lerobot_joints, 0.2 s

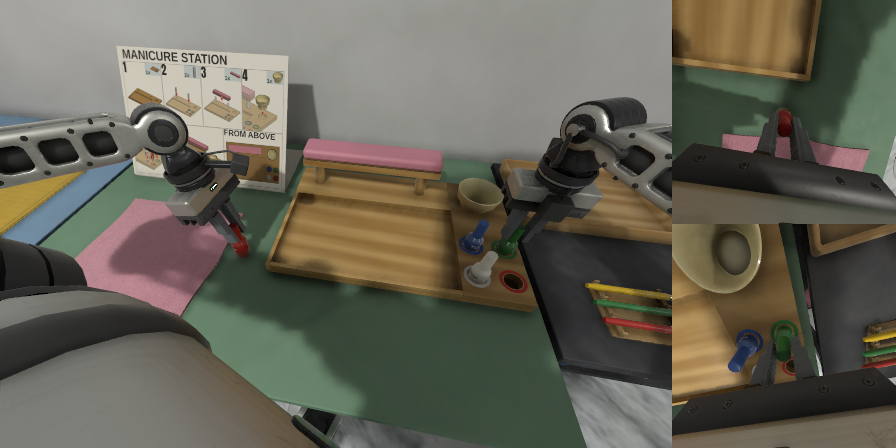R joints 78 13 -78 61 -104 92 27, 552 -76 857, 0 1 -100, 33 -94 -1, 22. L joints 114 103 -125 123 92 -75 -56, 293 376 845, 7 -25 -96, -97 -26 0, 17. Torso joints 362. Base. Head 31 48. Camera 108 41 1234, 58 35 -74, 52 -86 0
{"right_j1.pos": 78.3, "right_j2.pos": 13.4, "right_j3.pos": -78.3, "right_j4.pos": 61.0, "right_j5.pos": -103.9, "right_j6.pos": 91.9, "right_j7.pos": 26.9, "right_grip.pos": 20, "left_j1.pos": 114.2, "left_j2.pos": 103.5, "left_j3.pos": -125.0, "left_j4.pos": 122.8, "left_j5.pos": 91.7, "left_j6.pos": -74.6, "left_j7.pos": -55.8, "left_grip.pos": 15, "t1.pos": 361.9, "forward.pos": 0.0, "left.pos": 0.0, "turn_left.pos": 0.0, "pan.pos": 31.1, "tilt.pos": 47.8}

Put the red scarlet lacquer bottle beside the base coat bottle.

{"right_j1.pos": 78.2, "right_j2.pos": 13.4, "right_j3.pos": -78.3, "right_j4.pos": 60.9, "right_j5.pos": -103.9, "right_j6.pos": 91.7, "right_j7.pos": 26.9, "right_grip.pos": 36, "left_j1.pos": 114.4, "left_j2.pos": 103.5, "left_j3.pos": -125.2, "left_j4.pos": 122.8, "left_j5.pos": 91.7, "left_j6.pos": -74.6, "left_j7.pos": -55.8, "left_grip.pos": 0, "t1.pos": 362.1, "forward.pos": 0.0, "left.pos": 0.0, "turn_left.pos": 0.0, "pan.pos": 31.1, "tilt.pos": 47.8}
